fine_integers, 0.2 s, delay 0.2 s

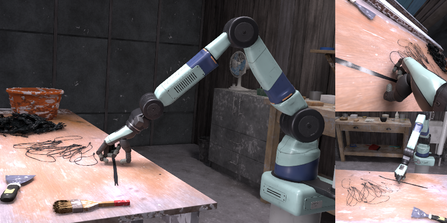R 274 581 2, 0 -1 -100, 51 86 -1, 23, tips 17 20 106, 16 74 108, 6 44 74, -10 40 66, -21 39 60. Camera -969 1055 387, 87 -47 -14, -46 -88 7
27392,58051,224,8305,30275,-104,2341,1661,2038,10629,1635,7401,10770,620,4356,7429,-975,3987,6612,-2130,3915,5957

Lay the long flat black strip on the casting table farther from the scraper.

26604,56756,6911,8319,30316,-18,2366,1651,2018,10628,1583,7349,10728,622,4360,7456,-977,3991,6621,-2088,3906,5963
